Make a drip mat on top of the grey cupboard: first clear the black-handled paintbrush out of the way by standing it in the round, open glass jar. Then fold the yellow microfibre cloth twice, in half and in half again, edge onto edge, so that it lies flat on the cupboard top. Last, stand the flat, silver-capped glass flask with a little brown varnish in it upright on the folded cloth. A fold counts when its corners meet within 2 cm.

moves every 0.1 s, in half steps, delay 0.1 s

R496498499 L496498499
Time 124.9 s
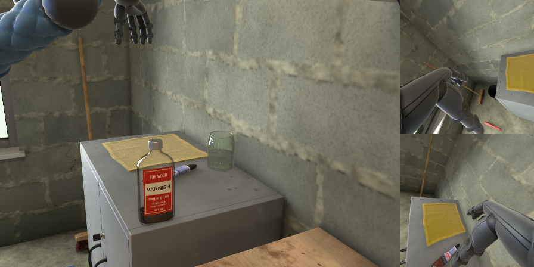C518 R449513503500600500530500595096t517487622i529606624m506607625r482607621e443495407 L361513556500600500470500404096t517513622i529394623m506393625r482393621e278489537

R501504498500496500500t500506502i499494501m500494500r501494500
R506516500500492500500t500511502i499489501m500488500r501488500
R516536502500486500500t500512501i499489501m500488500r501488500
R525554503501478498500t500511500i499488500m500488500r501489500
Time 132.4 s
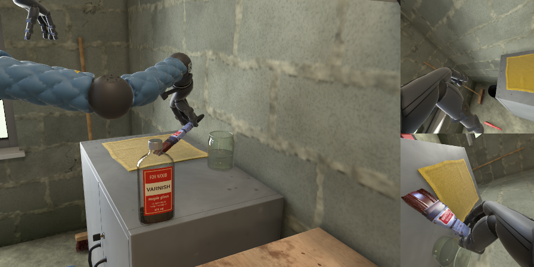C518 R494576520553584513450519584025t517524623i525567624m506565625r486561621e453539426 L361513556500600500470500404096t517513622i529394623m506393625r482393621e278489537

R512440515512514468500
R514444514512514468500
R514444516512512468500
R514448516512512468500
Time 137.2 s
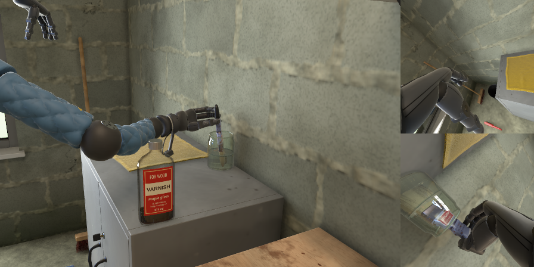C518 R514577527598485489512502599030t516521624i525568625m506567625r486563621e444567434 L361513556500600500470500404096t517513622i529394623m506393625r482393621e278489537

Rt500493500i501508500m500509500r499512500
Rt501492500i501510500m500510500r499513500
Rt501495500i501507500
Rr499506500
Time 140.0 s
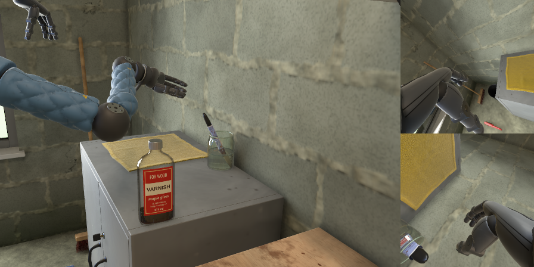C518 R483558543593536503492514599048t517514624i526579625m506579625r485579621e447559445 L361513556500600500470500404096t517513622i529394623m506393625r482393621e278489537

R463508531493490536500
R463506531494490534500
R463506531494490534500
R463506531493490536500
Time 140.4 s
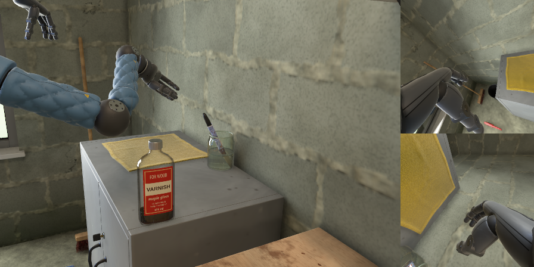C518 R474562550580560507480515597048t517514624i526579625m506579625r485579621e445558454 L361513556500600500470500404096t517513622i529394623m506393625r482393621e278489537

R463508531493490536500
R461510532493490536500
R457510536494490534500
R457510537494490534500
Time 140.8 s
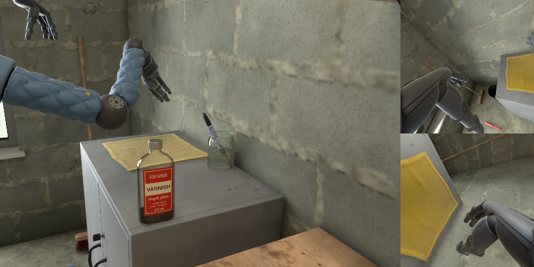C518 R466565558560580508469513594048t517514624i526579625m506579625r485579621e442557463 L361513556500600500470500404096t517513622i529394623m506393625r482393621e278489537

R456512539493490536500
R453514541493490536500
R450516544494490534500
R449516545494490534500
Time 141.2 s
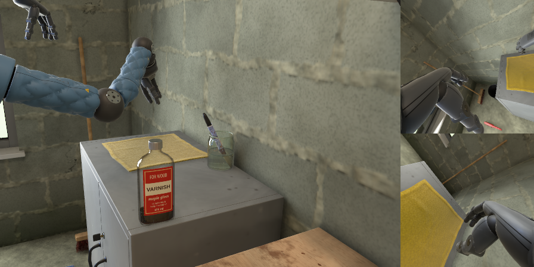C518 R456569567536593508459508591048t517514624i526579625m506579625r485579621e437555475 L361513556500600500470500404096t517513622i529394623m506393625r482393621e278489537

R446518549494492534500
R446518549494492534500
R453516542495492530500
R460512534497492525500
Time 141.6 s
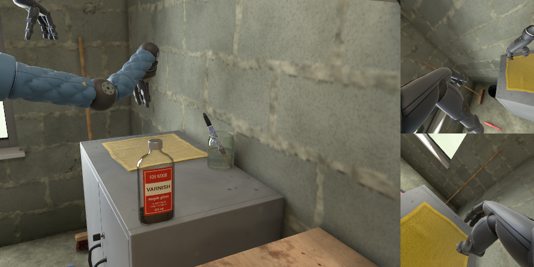C518 R444574578510599504452501588048t517514624i526579625m506579625r485579621e429550487 L361513556500600500470500404096t517513622i529394623m506393625r482393621e278489537

R470508523498494516500
R481504512498498510500
R490500503
hold
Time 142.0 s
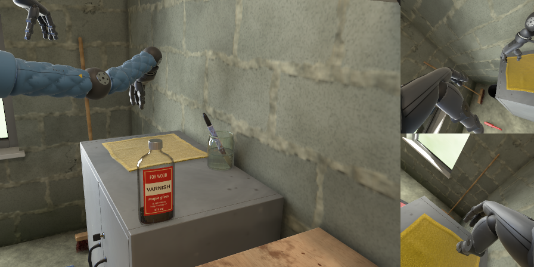C518 R438577583498600502449497586048t517514624i526579625m506579625r485579621e423544494 L361513556500600500470500404096t517513622i529394623m506393625r482393621e278489537

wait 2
R495496496
R495500496 L496502499
R497514497e495514507 L496514499e499512502
R497530497e497536509 L497530501e499524502
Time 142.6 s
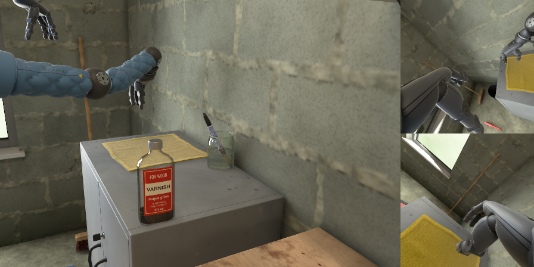C518 R438577583498600503449497586048t517514624i526579625m506579625r485579621e423544495 L361513556500600500470500405096t517513622i529394623m506393625r482393621e278489537

R496544499e497550509 L497544501e498536506
R496548499e497552508 L497548501e497540508
R495540496e500548506 L496540499e499536508
R495532496500500500500e502542507 L495532496e500534506
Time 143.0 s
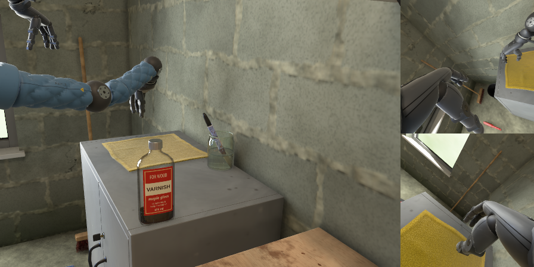C518 R438586583498600503449497586048t517514624i526579625m506579625r485579621e423555495 L361523556500600500470500404096t517513622i529394623m506393625r482393621e278496538

R497530497e502542507 L495532496e502534507
R497532497e502544507 L496534499e502536507
R499532497e502544507 L498532499e504536508
R497532497e502546507 L497532497e502536507
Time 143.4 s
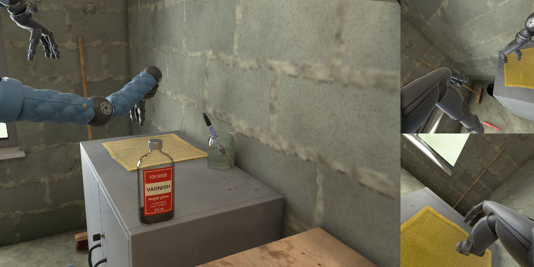C518 R438594583498600503449497586048t517514624i526579625m506579625r485579621e424566496 L361531556500600500470500404096t517513622i529394623m506393625r482393621e277503540

R497528497e504546508 L496530494e502534507
R495518496e505542508 L496520494e503530503
R495504496e502522507
R497494497
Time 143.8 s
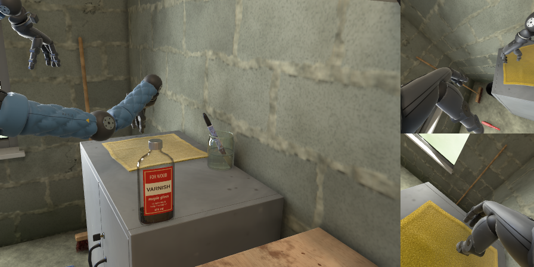C518 R438601583498600502449497586048t517514624i526579625m506579625r485579621e425577496 L361538556500600500470500404096t517513622i529394623m506393625r482393621e277509541

hold
hold
hold
R499512508
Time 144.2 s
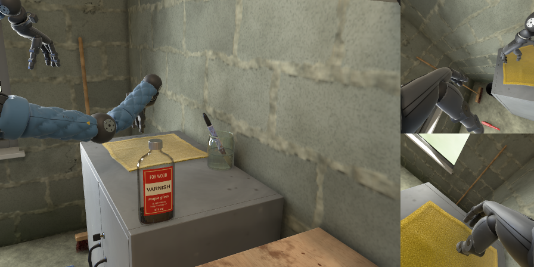C518 R438601583498600503449497586048t517514624i526579625m506579625r485579621e425578497 L361537556500600500470500405096t517513622i529394623m506393625r482393621e278510541

R501522520
R504530529
R506536530
R503534522
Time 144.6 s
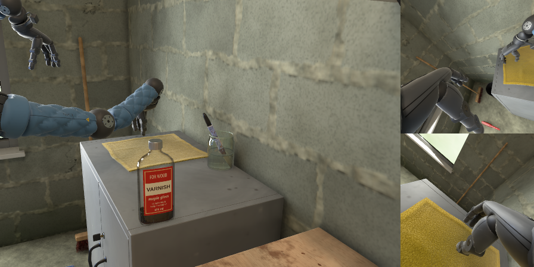C518 R439604586498600502449497586048t517514624i526579625m506579625r485579621e423574500 L361537556500600500470500404096t517513622i529394623m506393625r482393621e278510541

R500528511
R499524504
R497520497
R493510495
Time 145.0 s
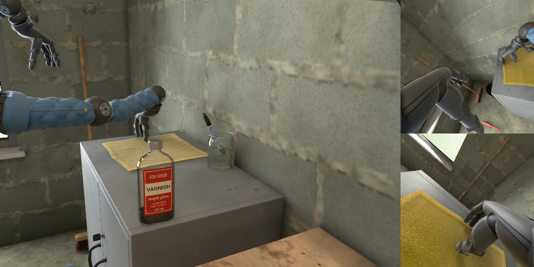C518 R441613591498600502449497586048t517514624i526579625m506579625r485579621e420566504 L361538556500600500470500404096t517513622i529394623m506393625r482393621e278510541

hold
Rt500501500m500501500
R496502494
hold
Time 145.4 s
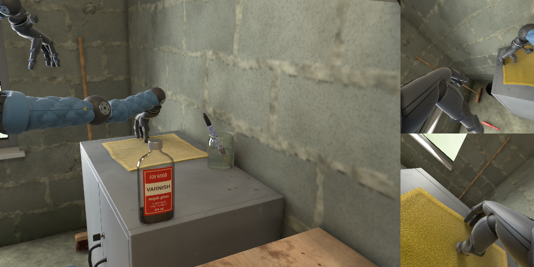C518 R441614591498600503449497586049t517514624i526579625m506579625r485579621e420566504 L361537556500600500470500405096t517513622i529394623m506393625r482393621e278510541

hold
R496500492t500504500i500497500m500497500r500497500
R497500490t500505500i500495500m500495500r500495500
R498502489t500505500m500495500r500495500
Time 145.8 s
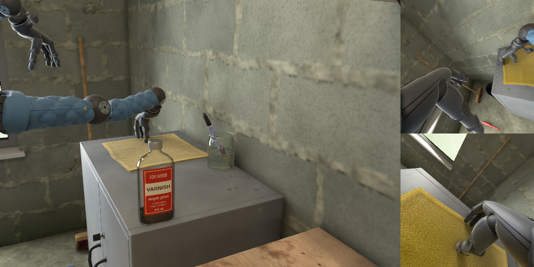C518 R441614591499600502449497586048t517514624i526578625m506579625r485578621e419566504 L361538556500600500470500404096t517513622i529394623m506393625r482393621e278510541

R498500487t500505500i500495500m500495500r500495500
Rt500505500i500495500m500495500r500494500
R498502489t500505500i500495500m500495500r500494500
R500502489t500505500i500495500m500495500r501494500
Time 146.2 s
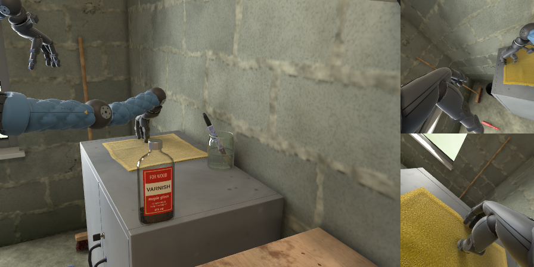C518 R441614590499600503449497586037t516519624i526572625m506572625r485572621e421569503 L361538556500600500470500404096t517513622i529394623m506393625r482393621e278510541

R500500489t501505500i500495500m500495500r501494500
R500500489t500505500i500495500m500495500r501494500
R500502489t500506500i499495500m500495500r501494500
R498502489t500506500i499495500m500495500r501494500
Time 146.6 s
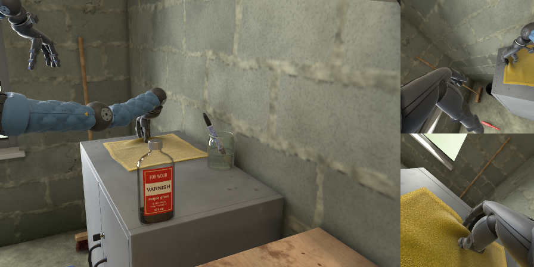C518 R442614589499600503449497586026t517524624i525566625m506566625r486564621e421570502 L361538556500600500470500405096t517513622i529394623m506393625r482393621e278510541

R498500489t500506500i499494500m500495500r501494500
R500502489t500506500i499494500m500495500r501494500
R500502489t501506500i499494500m500495500r501494500
R498502489t500507500i499494500m500495500r501494499
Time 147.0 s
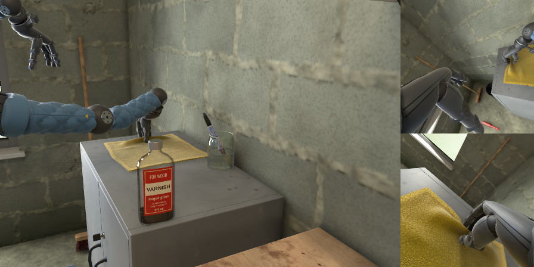C518 R442614588499600503449497586015t516529624i525561625m506561625r486558621e422572501 L361538556500600500470500405096t517513622i529394623m506393625r482393621e278510541

R500498487t500507500i499493500m500495500r501494499
R505484481t500507500i499493500m500495500r500494500
R511468470t501508499i499492498m500494499
R520460456497500497500m500494499r500498500
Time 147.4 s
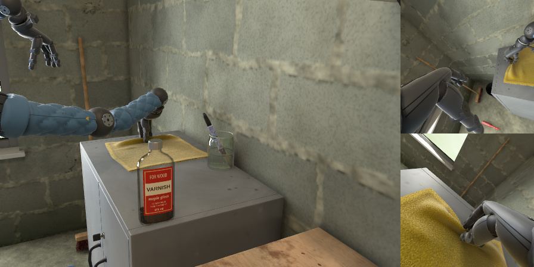C518 R444613586498600502449497586003t516535625i524554626m506555625r487550621e424574499 L361538556500600500470500405096t517513622i529394623m506393625r482393621e278510541

R529462444493500495500t501505499i500496499m500493499
R535472434486500493500t502518495i499490497m500496498
R537484426481500489500t504530488i499483493m500493495
R540494425477500487500t505539482i498478490m500490493 L496498499
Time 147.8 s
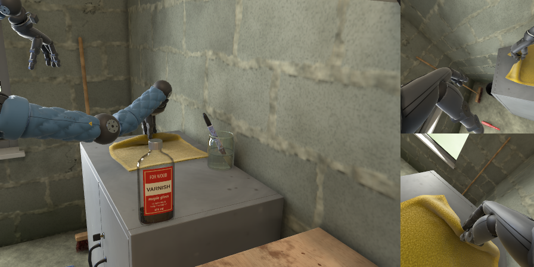C518 R450606574502600497449503586002t516534625i524553626m506552626r487548621e429577493 L361537556500600500470500405096t517513622i529394623m506393625r482393621e278510541

R541500423475500487500m500489494
R539502427476500485500
R535508434478500485500
R527508448483500489500
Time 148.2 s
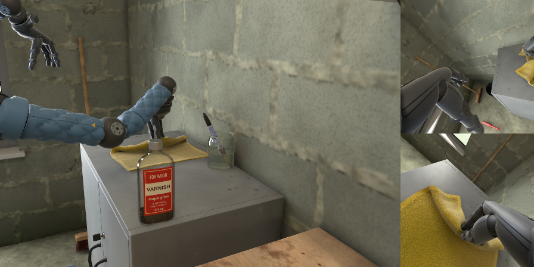C518 R460606558512597480450524584000t515537625i524552625m506553625r487548621e435578486 L361538556500600500470500404096t517513622i529394623m506393625r482393621e277510541

R518506462488498493500
R508502479
R500500494498500499500
hold
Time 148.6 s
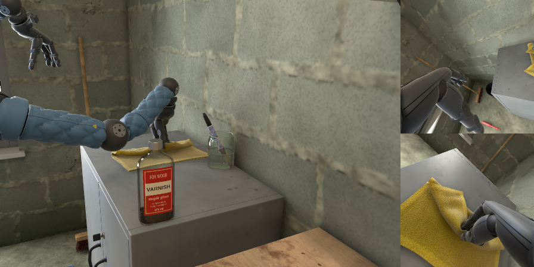C518 R465608549518594471451534581000t515537625i524552625m506553625r487548621e437579482 L361538556500600500470500404096t517513622i529394623m506393625r482393621e277510541

R496496499
hold
hold
R502496490
R504498482
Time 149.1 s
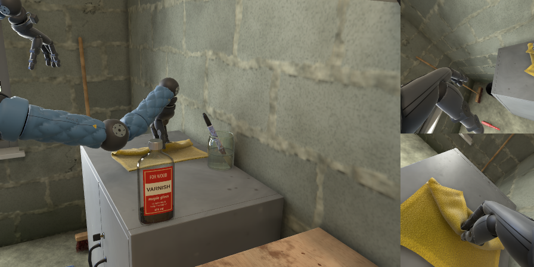C518 R465608549518594471452534581000t515537625i524552625m506553625r487548621e437578483 L361538556500600500470500404096t517513622i529394623m506393625r482393621e277510541

R504500482
R502502490
R499502496498500499500
hold
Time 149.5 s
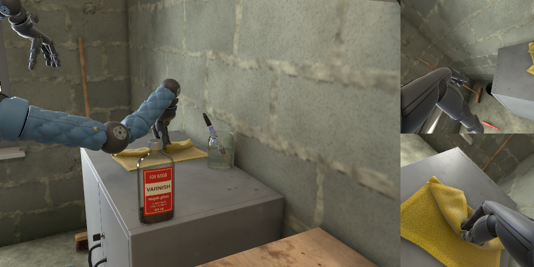C518 R467609547518594471452534581000t515537625i524552625m506553625r487548621e438580480 L361538556500600500470500404096t517513622i529394623m506393625r482393621e277510541

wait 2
Rt506536484
Rt505526489i499487494m500495496r500504500
Rt503507496i500503500m500505499r499512500
Rt502493499i501511500m500511500r499516500
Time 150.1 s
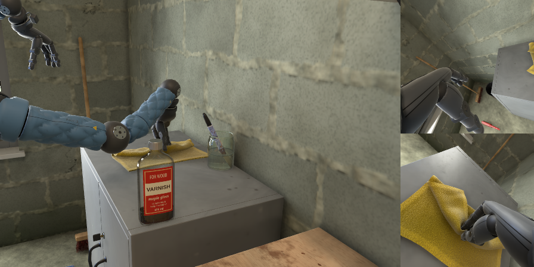C518 R467609547518594470452535580000t515537625i524552625m506553625r487548621e438579480 L361538556500600500470500404096t517513622i529394623m506393625r482393621e277510541

Rt502491499i501513500m500511500
Rt502489500i501514499m500509500r499508500
Rt500494500i501507499m500503500r500503500
Rt500499500i500502499
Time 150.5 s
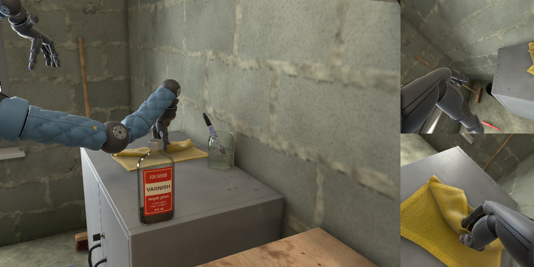C518 R467609547518594470452535580019t517530623i525565625m506565624r486564621e438579480 L361538556500600500470500404096t517513622i529394623m506393625r482393621e277510541

R497492497i500498500
R497476497t500504500i500499500r500497500
R496458499502502501500t500508499i500498500m500499500
R496450501504506501500t500509498i500497499m500498499r500497500
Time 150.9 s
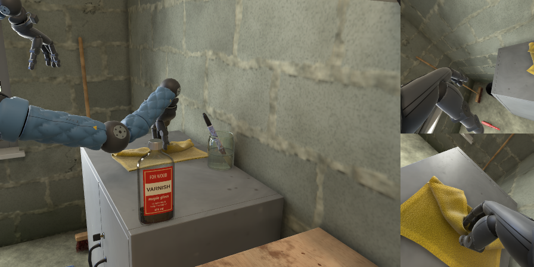C518 R467608547518594470452535580021t517529623i525566624m506565625r486565621e439579481 L361538556500600500470500404096t517513622i529394623m506393625r482393621e277510541

R495454502508510501500r500498500
R494470506513518500500t500494501i500500501m500501500r500503500
R491486507516526502500i500501501m500501501
R490494509518530502500
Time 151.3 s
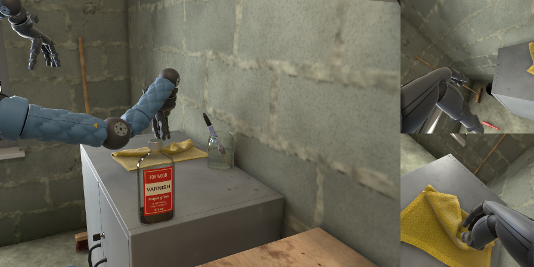C518 R466599548516595474456531585011t517537622i525564624m506564624r486562621e439577480 L361538556500600500470500404096t517513622i529394623m506393625r482393621e277510541

R491496512520530503500
R491496512520528503500
R490496511520528503500
R490496511520530503500
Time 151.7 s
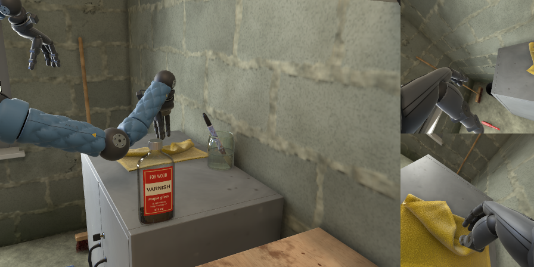C518 R465599551509598485476517595020t517529623i525565625m506565625r486565621e439584476 L361538556500600500470500404096t517513622i529394623m506393625r482393621e277510541

R490496511518530502500
R490496509518530502500
R490496511520528503500
R490498511520528503500
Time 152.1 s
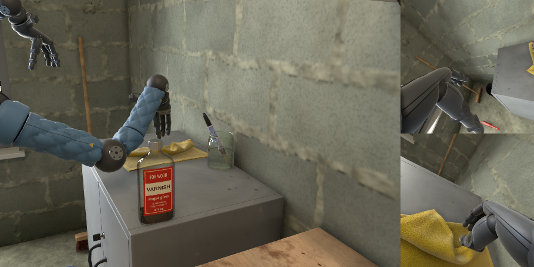C518 R463599554504600499501501600020t517529623i525565625m506565625r486565621e437591472 L361538556500600500470500405096t517513622i529394623m506393625r482393621e277510541

R490498509518526502500
R491496507515522501500
R492496505511516500500
R494496504506510500500
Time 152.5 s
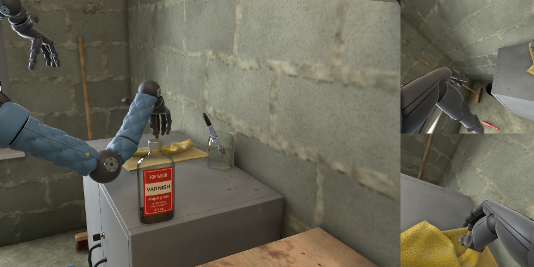C518 R461599557504599512520488597020t517529623i525565625m506565625r486565621e434598469 L361538556500600500470500404096t517513622i529394623m506393625r482393621e277510541

R496498501504506501500
hold
hold
hold
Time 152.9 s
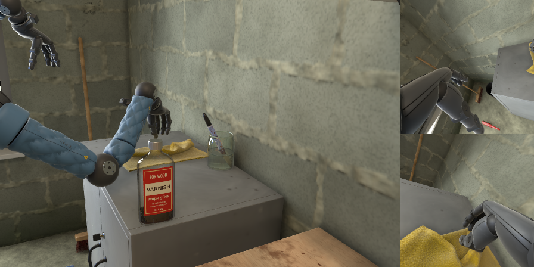C518 R461599558504599515525485595020t517529623i525565625m506565625r486565621e433600469 L361538556500600500470500404096t517513622i529394623m506393625r482393621e277510541

L496496499
R498498499e500494500 L497492497e501494498
Re497488497 L497484497e499486496
Re494486494 L495478496e499482496
Re492484493 L495474496e499478496
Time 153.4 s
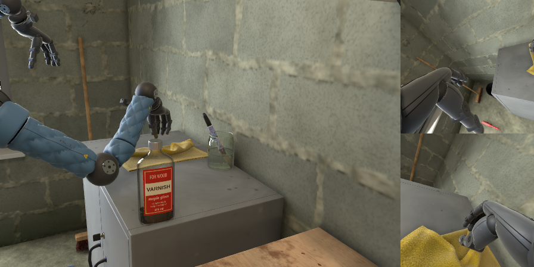C518 R461599558504599515525485596020t517529623i525565625m506565625r486565621e433599468 L361537556500600500470500404096t517513622i529394623m506393625r482393621e277508540

R496500499e490482492 L496470499e500474494
Re488478491 L498466499e501468492
Re486474491 L496462499e501466492
Re486472491 L497458497e501464492
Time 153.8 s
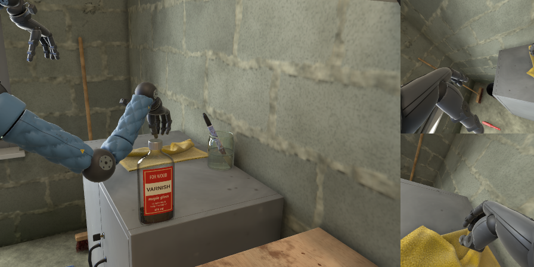C518 R461599558504599515525485596020t517529623i525565625m506565625r486565621e431595466 L361530555500600500470500405096t517513622i529394623m506393625r482393621e277502539

Re486470491 L497458497e501462492
Re486470491 L496458499e501460492
Re488468493 L496456499e501460492
Re488468493 L498456499e503462492
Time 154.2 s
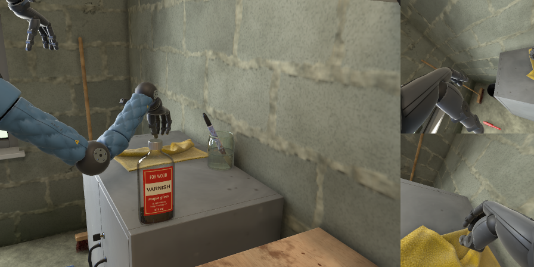C518 R461599558504599515525485596020t517529623i525565625m506565625r486565621e428588463 L361521555500600500470500404096t517513622i529394623m506393625r482393621e277493536

Re488468493 L498458499e502462494
Re488468493 L496462499e500464494
R496496499e489470496 L496466501e499468496
Re490474498 L496468501e501472496
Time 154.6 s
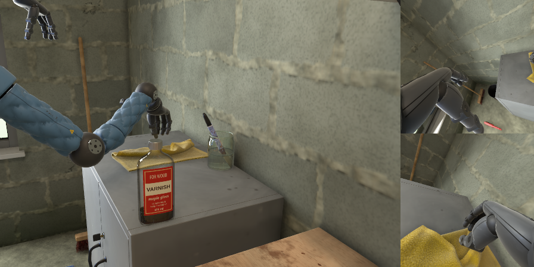C518 R461599558504599515525485596020t517529623i525565625m506565625r486565621e425582461 L361512555500600500470500405096t517513622i529394623m506393625r482393621e277484535

R496496499e494480500 L496472499e501478496
Re496484501 L496478499e501482496
L496484499e503488499
Le503492499
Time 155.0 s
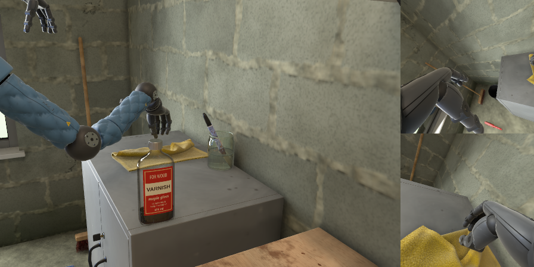C518 R461599558504599515525485596020t517529623i525565625m506565625r486565621e424577460 L361507556500600500470500404096t517513622i529394623m506393625r482393621e277478534

hold
L496496499
hold
hold
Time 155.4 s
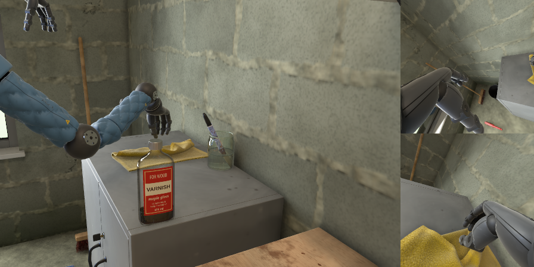C518 R461599558504599515525485596020t517529623i525565625m506565625r486565621e423576460 L361506556500600500470500404096t517513622i529394623m506393625r482393621e276477534

L497496497
R501496498t500505500i500495500m500495500r500495500
R506502502501500498500
R511512506t500505500i500495500m500494500r500495500
R511520506t500504500i499495500m500494500r500495500
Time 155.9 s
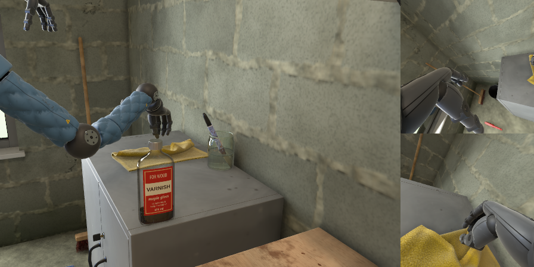C518 R462600558504599515525484596012t517532624i525561625m506561625r486561621e424576460 L361506556500600500470500404096t517513622i529394623m506393625r482393621e276477534

R509522505t500504500i500495500m500494500r500495500
R504522501t500504500i499494500m500494500r500495500
R500522500t500504500i499494500m500495500r500495500
R496524499t500504500r500495500
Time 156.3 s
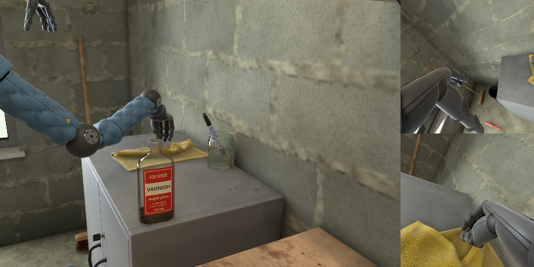C518 R464606560504599515525484596001t517537624i524555625m506554625r487555621e423576461 L361506556500600500470500404096t517513622i529394623m506393625r482393621e276477534

R496520499t500504500
R497516497t500503499i500497499m500498499
R501508498501502498500t501512496i499492497m500496498
R508500496500508500500t502516493i499490495m500495497
